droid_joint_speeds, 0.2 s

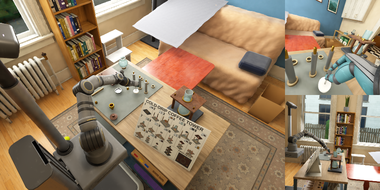R joints -67 64 -46 81 -4 26 115, 588 263 115, 38 29 -88, 61 -80 0, 3, tips 13 27 105, 13 49 106, 5 37 57. Torso joints 586. Base. Camera -29 -431 1063, 46 47 -75, 70 -71 -1

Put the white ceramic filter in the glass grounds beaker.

[0.22, -0.55, -0.03, 0.35, -0.10, -0.13, -0.45, 1.00, 0.000, 0.000, 0.000, 0.000, 0.000, 0.000, 0.000, 0.000, 0.000, 0.000, 0.000, 0.000, 0.00]
